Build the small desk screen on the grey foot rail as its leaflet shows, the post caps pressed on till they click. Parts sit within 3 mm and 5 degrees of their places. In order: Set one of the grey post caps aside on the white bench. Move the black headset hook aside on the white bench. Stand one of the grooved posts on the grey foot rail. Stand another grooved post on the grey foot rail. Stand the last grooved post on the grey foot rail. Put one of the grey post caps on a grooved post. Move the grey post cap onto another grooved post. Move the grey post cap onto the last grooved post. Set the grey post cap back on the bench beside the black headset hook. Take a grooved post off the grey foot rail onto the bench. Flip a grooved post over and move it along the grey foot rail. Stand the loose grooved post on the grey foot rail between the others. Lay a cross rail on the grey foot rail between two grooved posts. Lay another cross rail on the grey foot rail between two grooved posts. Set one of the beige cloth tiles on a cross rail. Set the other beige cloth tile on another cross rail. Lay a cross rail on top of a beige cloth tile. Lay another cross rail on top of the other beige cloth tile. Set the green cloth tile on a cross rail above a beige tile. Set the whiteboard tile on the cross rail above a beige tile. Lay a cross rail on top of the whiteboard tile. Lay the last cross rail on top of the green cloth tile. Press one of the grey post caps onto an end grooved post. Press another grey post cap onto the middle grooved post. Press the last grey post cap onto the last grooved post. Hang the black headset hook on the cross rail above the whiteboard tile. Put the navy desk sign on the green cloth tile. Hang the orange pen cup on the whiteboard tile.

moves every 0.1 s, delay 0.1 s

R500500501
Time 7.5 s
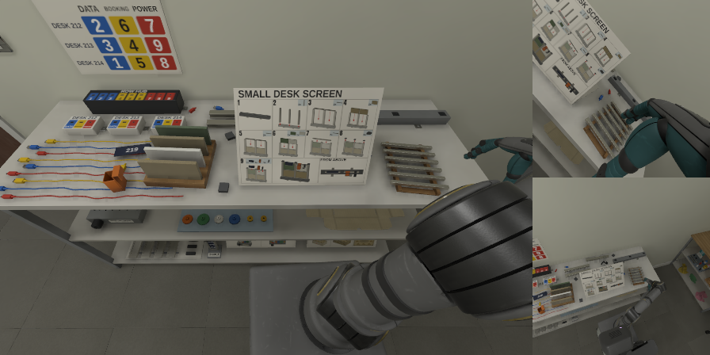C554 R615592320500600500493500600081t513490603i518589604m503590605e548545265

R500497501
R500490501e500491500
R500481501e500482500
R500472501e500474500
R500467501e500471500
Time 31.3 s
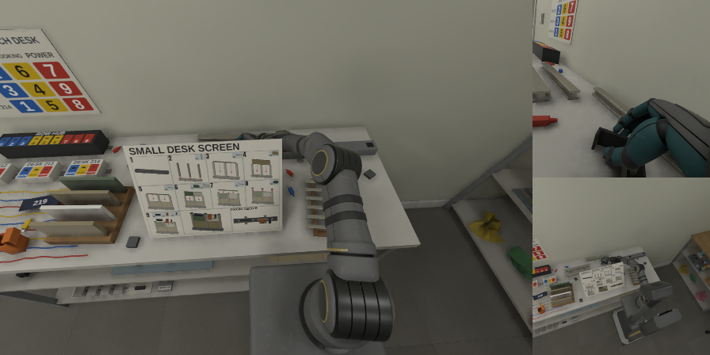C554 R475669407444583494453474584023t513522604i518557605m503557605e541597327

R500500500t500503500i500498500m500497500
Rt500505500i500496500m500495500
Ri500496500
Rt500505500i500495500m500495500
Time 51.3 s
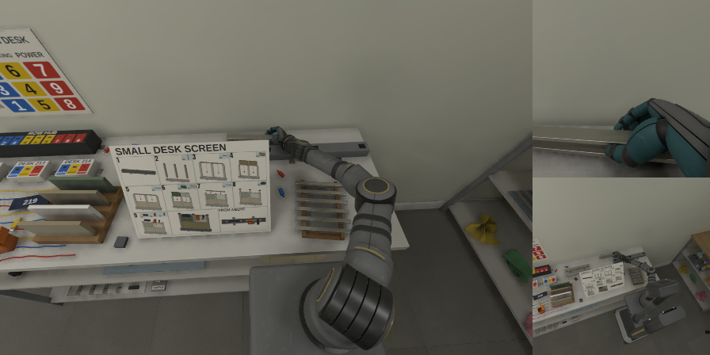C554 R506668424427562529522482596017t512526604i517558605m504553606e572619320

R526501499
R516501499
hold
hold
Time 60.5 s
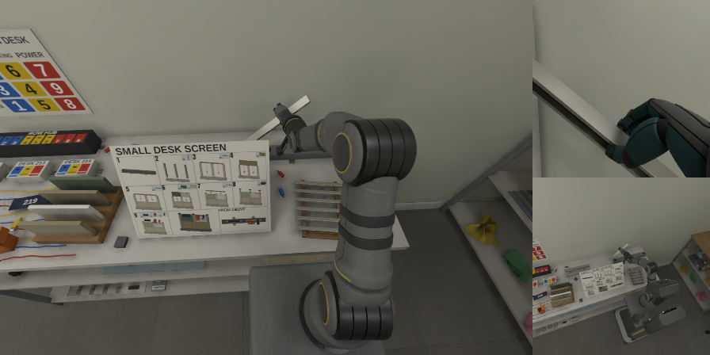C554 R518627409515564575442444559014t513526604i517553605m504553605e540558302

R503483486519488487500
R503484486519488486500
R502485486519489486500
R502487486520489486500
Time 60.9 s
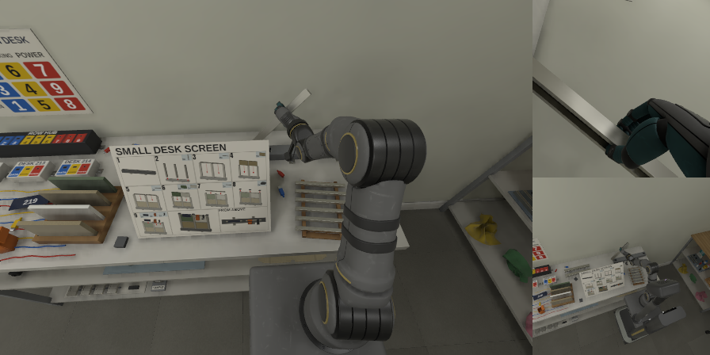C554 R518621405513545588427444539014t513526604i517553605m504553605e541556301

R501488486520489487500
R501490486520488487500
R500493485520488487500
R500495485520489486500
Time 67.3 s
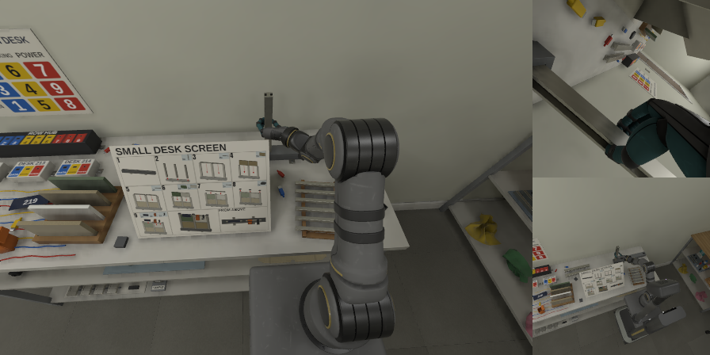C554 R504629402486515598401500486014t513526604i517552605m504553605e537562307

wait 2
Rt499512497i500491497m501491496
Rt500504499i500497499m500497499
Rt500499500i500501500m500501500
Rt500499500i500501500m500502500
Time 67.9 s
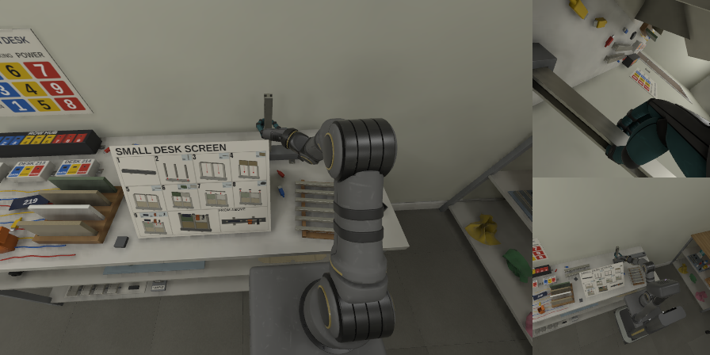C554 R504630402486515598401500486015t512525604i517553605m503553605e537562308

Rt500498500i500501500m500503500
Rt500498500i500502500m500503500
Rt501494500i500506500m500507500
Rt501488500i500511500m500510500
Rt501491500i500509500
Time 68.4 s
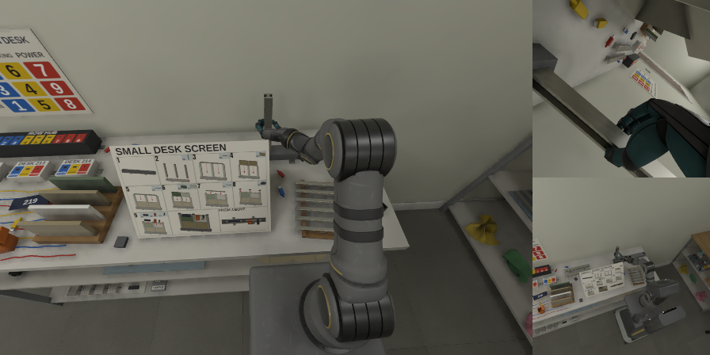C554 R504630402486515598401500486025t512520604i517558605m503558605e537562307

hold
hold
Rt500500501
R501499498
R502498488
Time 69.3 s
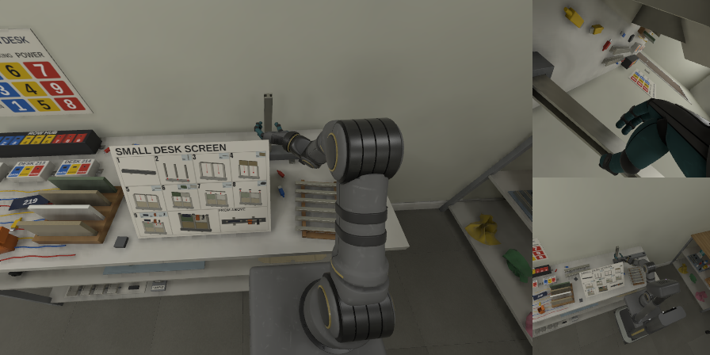C554 R505628395487515598401500487043t512512605i518567605m503567605e538557302

R505453487493510506500
R504439496490514509500
R504433501487516511500
R505435502486518512500
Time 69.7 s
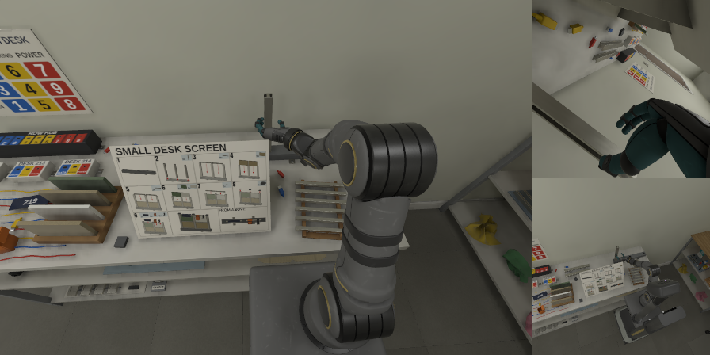C554 R507615391496522597400493497044t512511605i518567605m503567605e539549287

R505440502486519512500
R505449502486519512500
R505457502487519512500
R505467502488517511500
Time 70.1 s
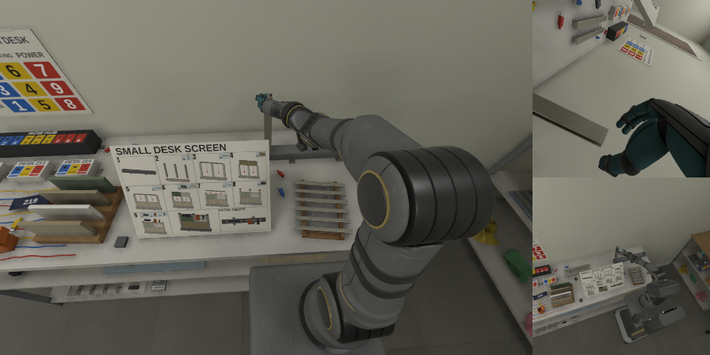C554 R508599391509535593403483516044t512511605i518567605m503567605e539546277

R504476502490514509500
R503485502493509506500
hold
hold
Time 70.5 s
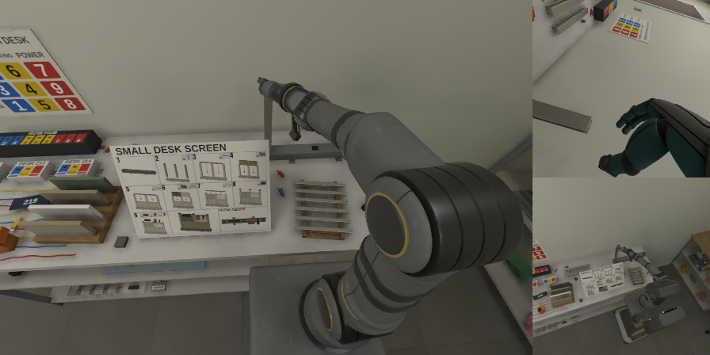C554 R510590392520548586409476534044t512511605i518567605m503567605e540545271

hold
hold
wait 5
B500502500
B500507500
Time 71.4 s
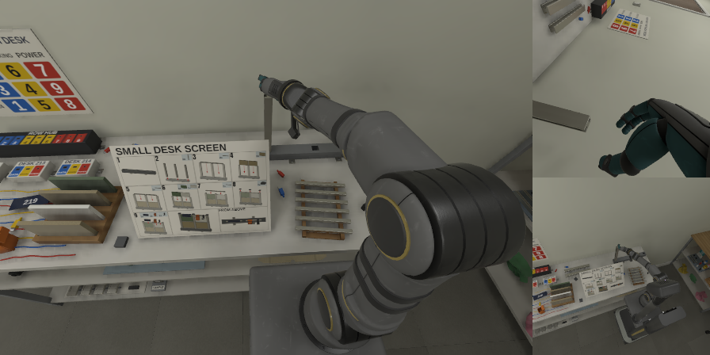C554 R510590392520548585409476535044t512511605i518567605m503567605e539545271

B499515500
B498524500
R498500500 B497532500
B497539500
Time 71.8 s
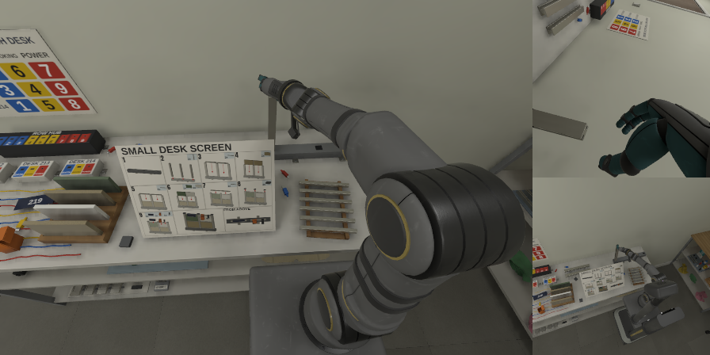C554 R510590392520548585409476535044t512511605i518567605m503567605e537545271

B497546500
B496552500
B495558500
B495563500
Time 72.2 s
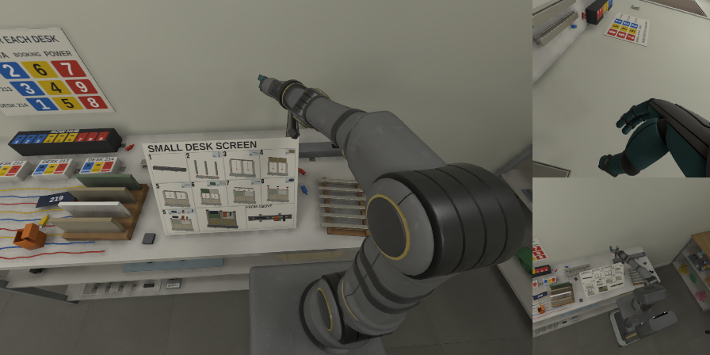C554 R510590392520549585409476535044t512511605i518567605m503567605e536545271

B495567500
B494571500
B494573500
B494575500
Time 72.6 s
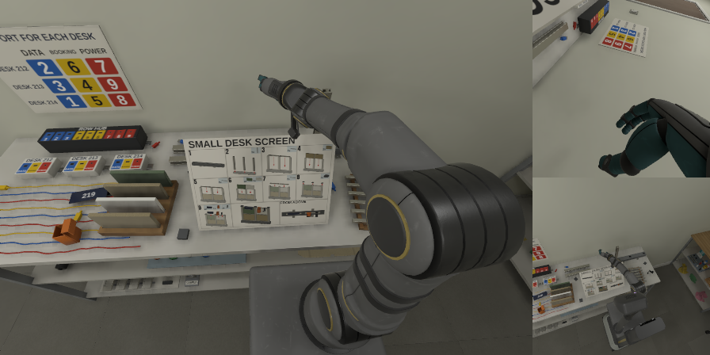C554 R510590392520548585409476535044t512511605i518567605m503567605e535545271

B494575500
B494574500
B495573500
B495571500
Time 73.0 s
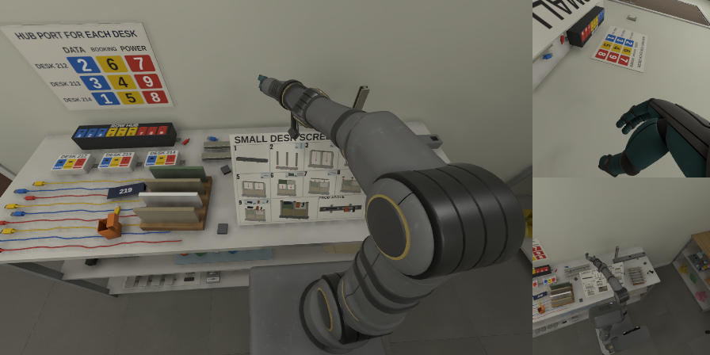C554 R510590392520548585409476535044t512511605i518567605m503567605e536545271

B495568500
B495563500
B495558500
R502500501 B496552500
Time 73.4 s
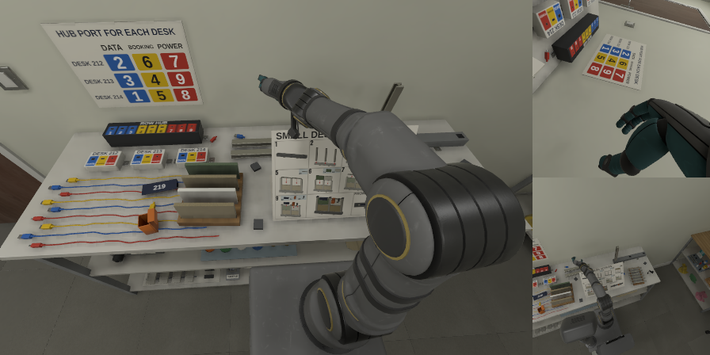C554 R510590392520548585409476535044t512511605i518567605m503567605e537545271

B497546500
B497540500
B497532500
B498524500
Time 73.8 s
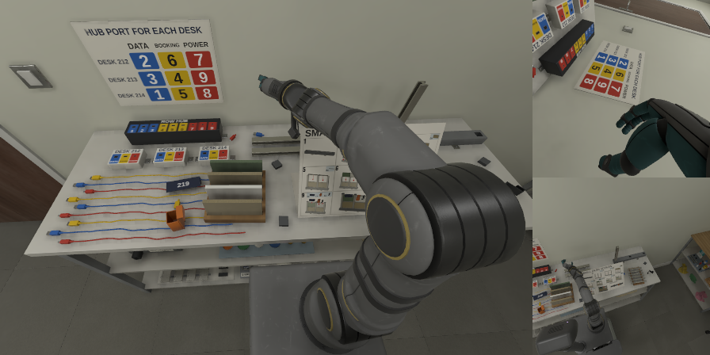C554 R510590392520548585409476535044t512511605i518567605m503567605e540545271

B499516500
hold
hold
hold
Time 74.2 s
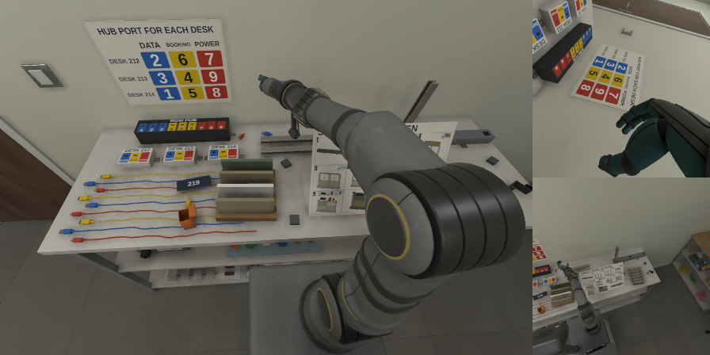C554 R510590392520548585409476535044t512511605i518567605m503567605e540545271

hold
hold
R504498502497504502500
R509496503495508505500
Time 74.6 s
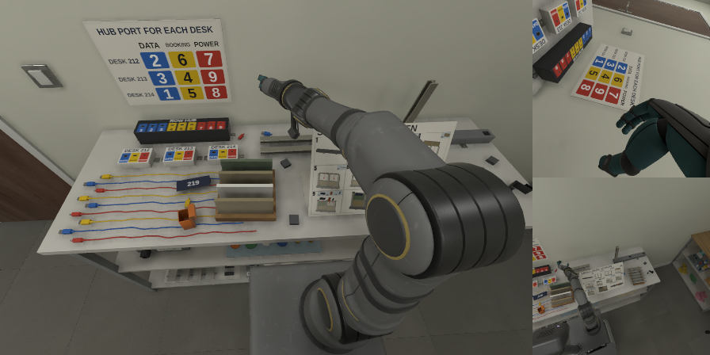C554 R510590392520548585409476535044t512511605i518567605m503567605e540545271

R510495504491512508500
R509496504489515510500
R508500505488517511500
R507505506487518512500
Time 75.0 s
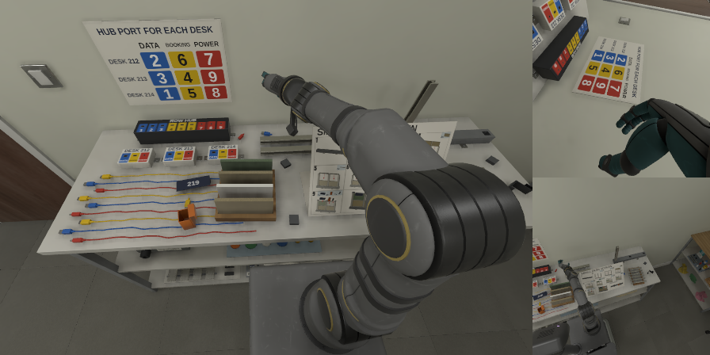C554 R512589393526558577417473548044t512511605i518567605m503567605e539545272

R506512507486518512500
R506518508486518512500
R506525508486518511500
R506531509486518511500
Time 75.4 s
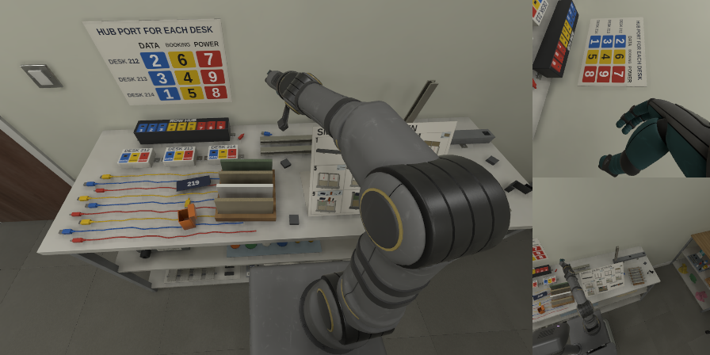C554 R514593394531572562431472567044t512511605i518567605m503567605e538546276

R506537510486518511500e496507526
R506543512486518512500
R506549513486518512500
R506554515486518512500
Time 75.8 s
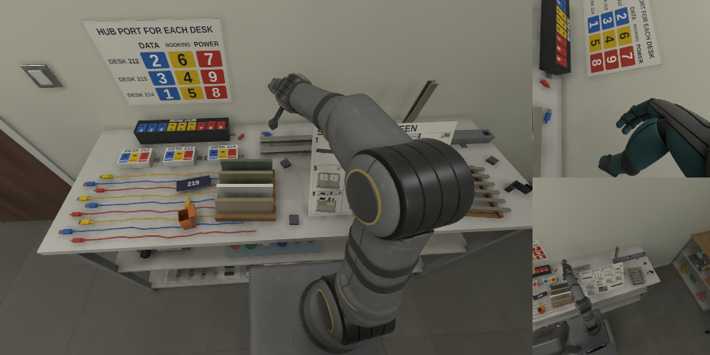C554 R516604396532582546447475581044t512511605i518567605m503567605e537547282

R506561516486518511500
R506565517486518511500
R506568517487517510500
R506570518488517510500
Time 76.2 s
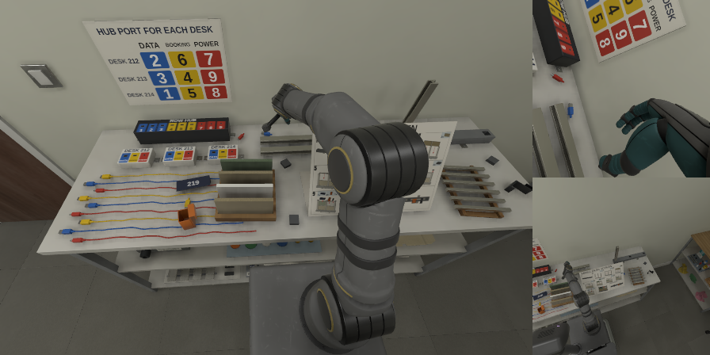C554 R517624401528593525469485594044t512511605i518567605m503567605e534555297

R505570518488515509500
R505569518489515509500
R505562516491513508500
R504552513493510507500
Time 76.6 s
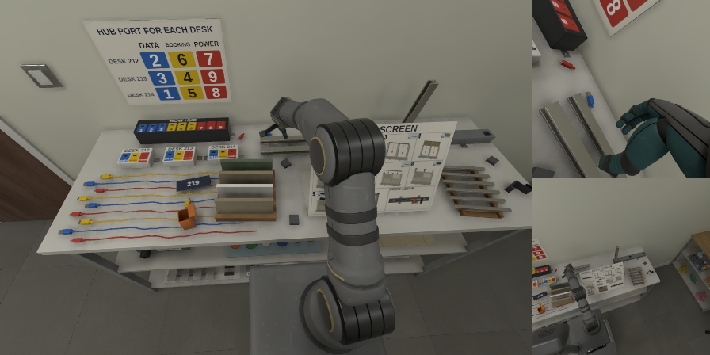C554 R519646406522597508486495599044t512511605i518567605m503567605e532566310

R503534509495506504500
hold
hold
R501502500
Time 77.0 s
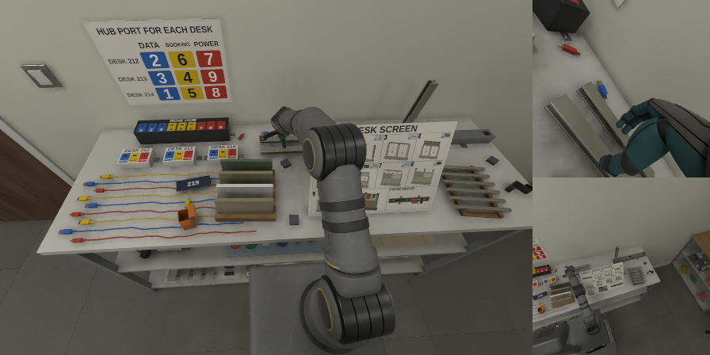C554 R519656408518598501493500600044t512511605i518567605m503567605e531571315

hold
hold
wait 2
R500498499
hold
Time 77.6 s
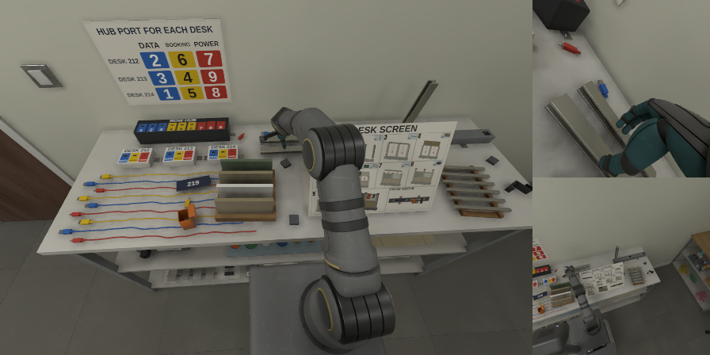C554 R519657408518598501493500600044t512511605i518567605m503567605e531572315

hold
hold
hold
R504510500500501500500
R506521500
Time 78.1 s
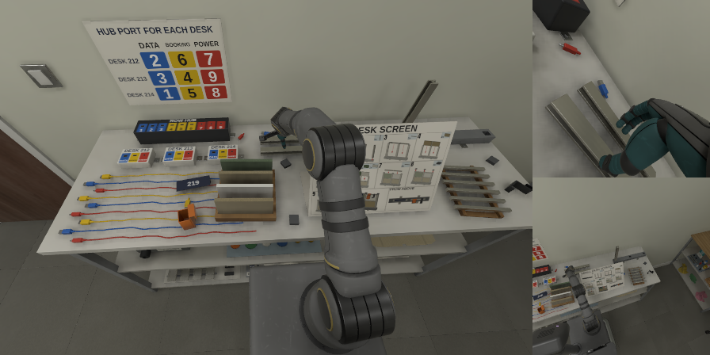C554 R519657408518598501493500600044t512511605i518567605m503567605e531572315

R508529500
R507530500
R506526500501500501500
R505521500
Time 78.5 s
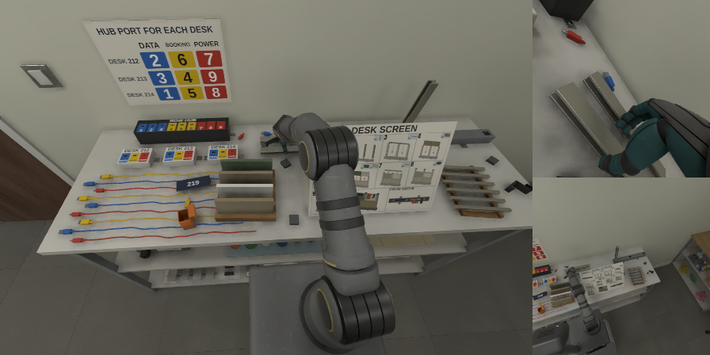C554 R521666408518598501494500600044t512511605i518567605m503567605e530576318

R503513500
R502507500500500500500
hold
Rt500503500i500497500m500497500
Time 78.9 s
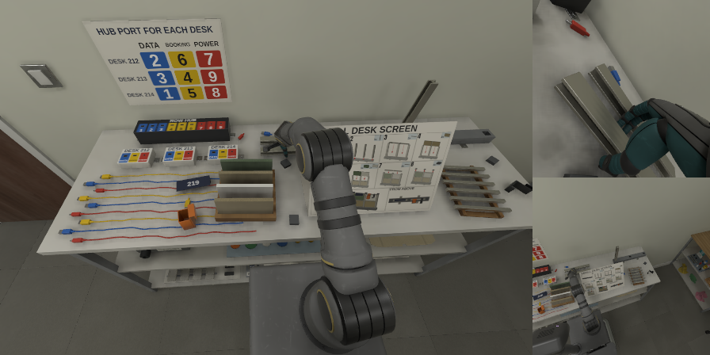C554 R522669408517599501494500600044t512511605i518567605m503567605e529577318

Rt500506500i500495500m500495500
Rm500495500
Rt500505500i500495500m500495500
Rt500504500i500496500m500495500
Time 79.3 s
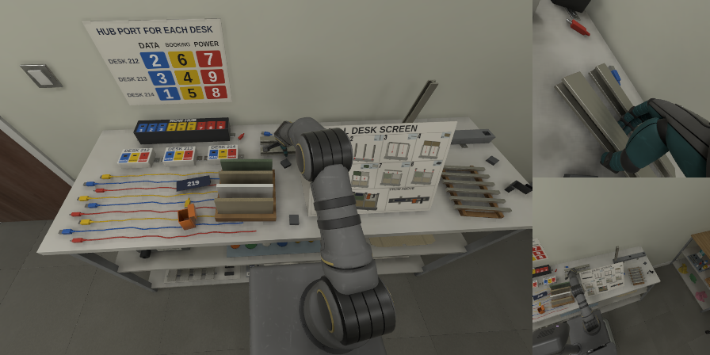C554 R522669408517599501494500600033t513516605i517562605m503562605e529577319

Rt500504500i500496500m500495500
Rt500504500i500496500m500495500
Rt500505500i500496500m500495500
Rt500505500i500496500m500495500
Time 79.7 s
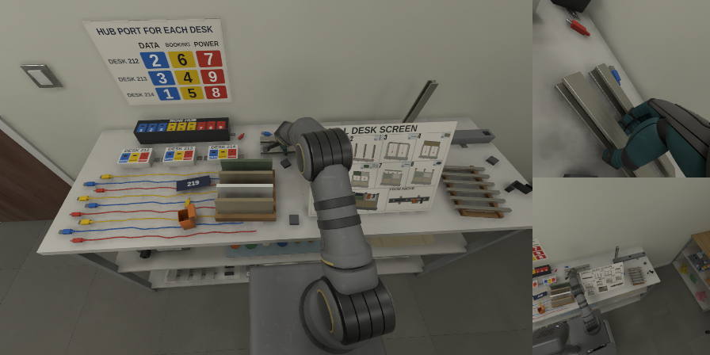C554 R522669408517599501494500600023t513521605i517558605m503556605e529577319

Rt500505500i500496500m500495500
Rt500505500i500496500m500495500
Rt500500499i500496500m500499500
Ri500495500
Rt500505499i500498500m500497499
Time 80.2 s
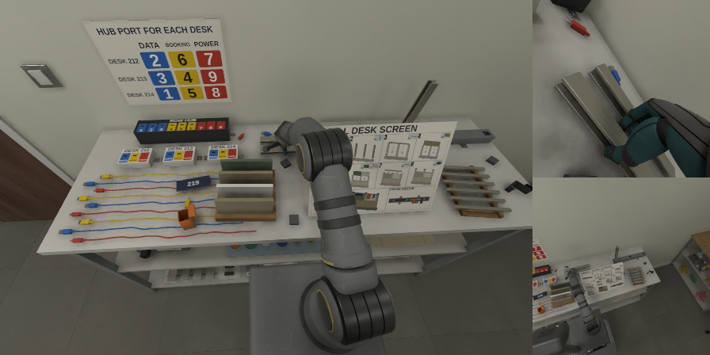C554 R522669408517599501494500600017t513523605i517553605m503553606e529577319

Rt501515496i500494498m500494498
Rt502523493i500490496m501492497
Rt503524491i499487494m501491496
hold
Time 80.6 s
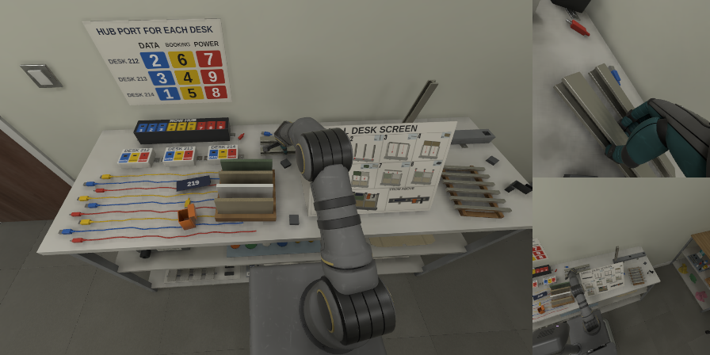C554 R522669408517599501494500600013t513527604i518552605m504552606e529577319

Rt502521492i499487495
hold
Ri500486495
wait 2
R500487500
R500474500
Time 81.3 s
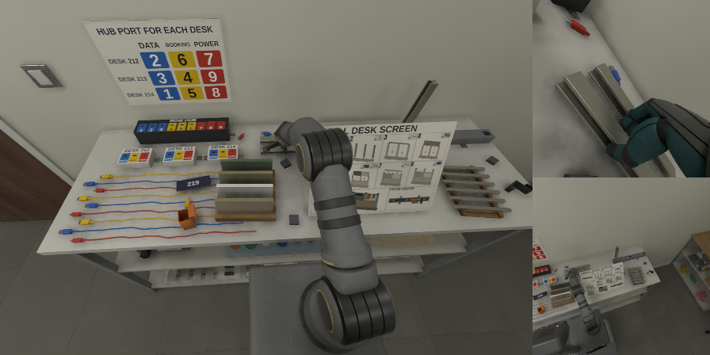C554 R522669408517599501494500600012t513528604i517553605m504551605e529577318

R501462500
R502456500
R504451500502501501500
R506446500504502503500
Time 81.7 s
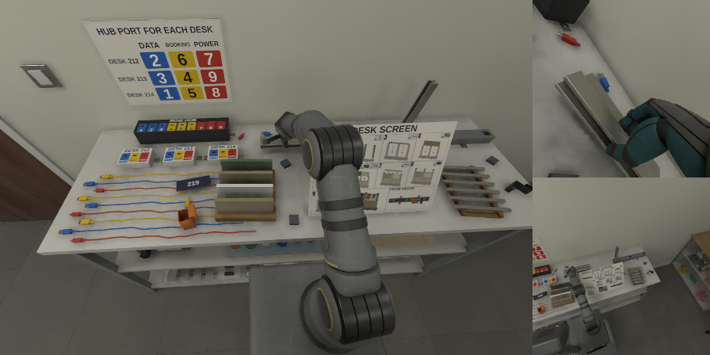C554 R522659408517599501494500600012t513528604i517553605m504552605e531573316

R510440500506504505500
R512434500508505507500
R515430501509506508500
R517428500510506509500
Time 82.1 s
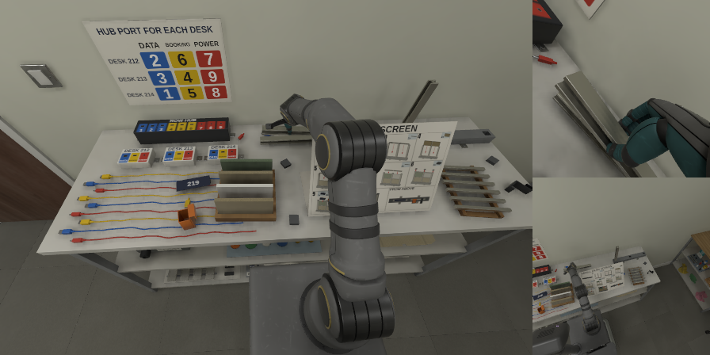C554 R525638409511599508499492600012t513528604i517552605m504552605e536562308

R520428501512506509500
R522429501513507510500
R525430501514508511500
R528432501516509513500
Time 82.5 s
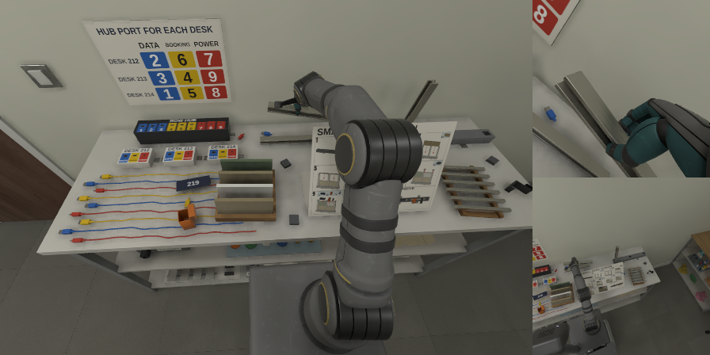C554 R530619409503598519507481598012t513528604i517552605m504552605e540557301

R531439501517509513500
R532447501517510514500t503519493m500491496
R530458502515509512500
R525469502513507510500
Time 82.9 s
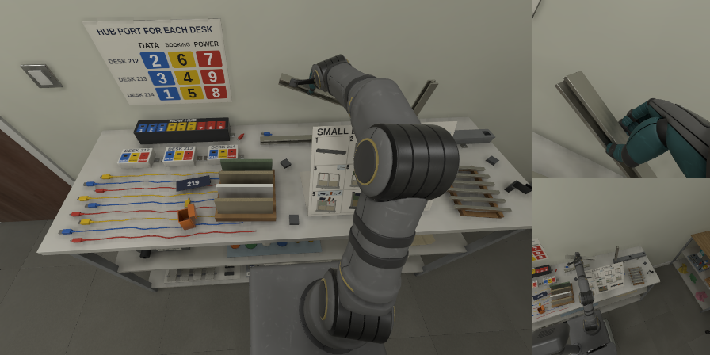C554 R539598411490592538522465591012t513528604i517553605m504551605e544551291

R518481501509505507500
hold
hold
hold
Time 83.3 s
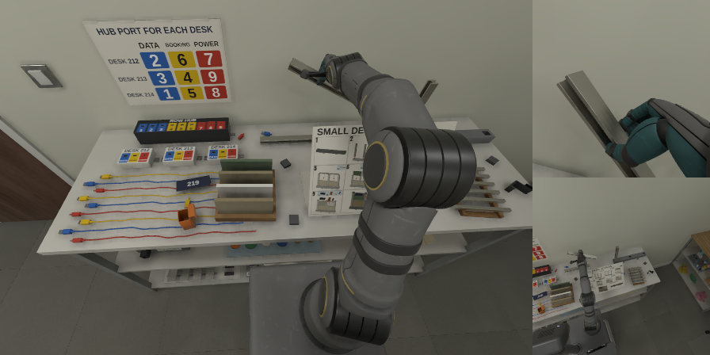C554 R544594411486588545528459587012t513528604i517553605m504551605e545550289

hold
hold
B500498500
B499492500
B498483500
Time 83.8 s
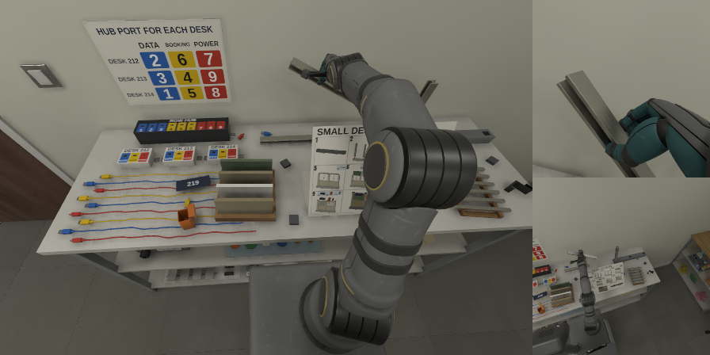C554 R544594411486588546528459587012t513528604i517553605m504551605e545550289

B497474500
B496465500
B495457500
B495449499
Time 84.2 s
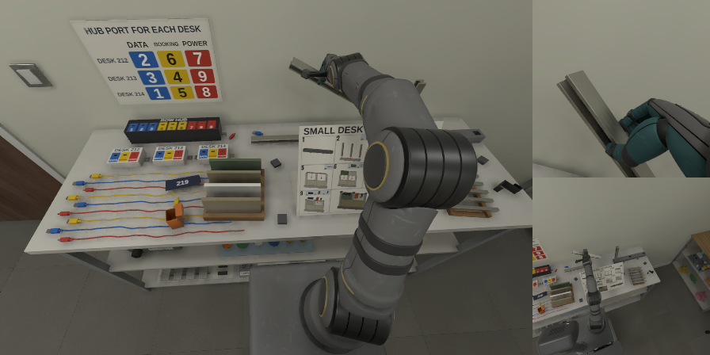C554 R544594411486588546528459587012t513528604i517553605m504551605e545550289

B494443499
B493437500
B493433500
B492430500
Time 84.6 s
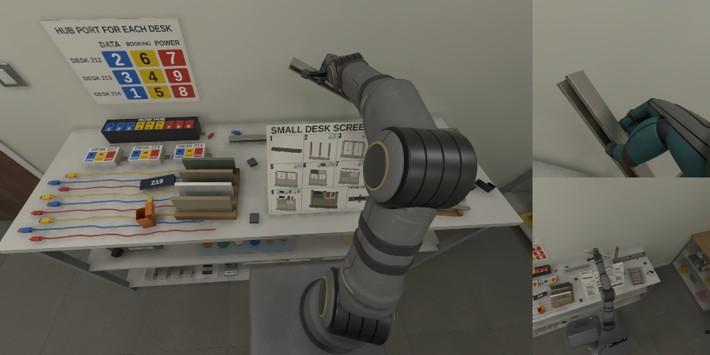C554 R544594411486588546528459587012t513528604i517553605m504551605e545550289

B492428499
B492426499
B492426500
B492428500
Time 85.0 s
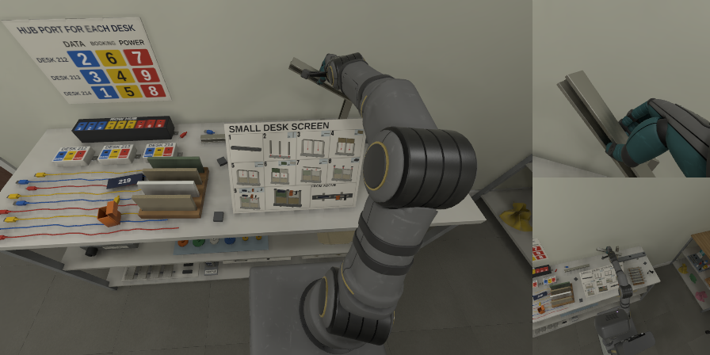C554 R544594411486588546528459587012t513528604i517553605m504551605e545550289

B493432500
B493436499
Rt501519494 B493440499
B494446500
